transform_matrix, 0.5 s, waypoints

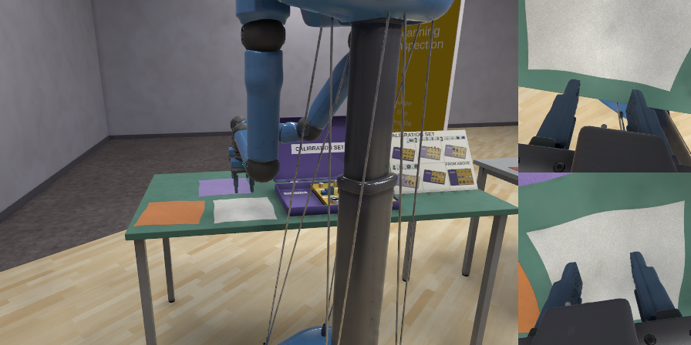R 553 -21 122, 0 0 -100, -50 -87 -1, 52. L 390 74 122, 0 0 -100, -50 -87 0, 50. Base. Camera -722 851 594, 76 -58 -29, -61 -79 -1
right matrix: 0.866 -0.501 0.002 0.553 -0.501 -0.866 0.005 -0.021 -0.001 -0.005 -1.000 0.122; gripper: 0.052
left matrix: 0.865 -0.501 0.003 0.390 -0.501 -0.865 -0.003 0.074 0.004 0.001 -1.000 0.122; gripper: 0.050
base: 0.000 0.000 0.000

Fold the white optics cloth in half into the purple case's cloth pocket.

right matrix: 0.866 -0.501 0.002 0.552 -0.501 -0.866 0.006 -0.024 -0.001 -0.006 -1.000 0.013
left matrix: 0.865 -0.501 0.003 0.387 -0.501 -0.865 -0.001 0.072 0.004 -0.001 -1.000 0.015
base: 0.000 0.000 -0.001
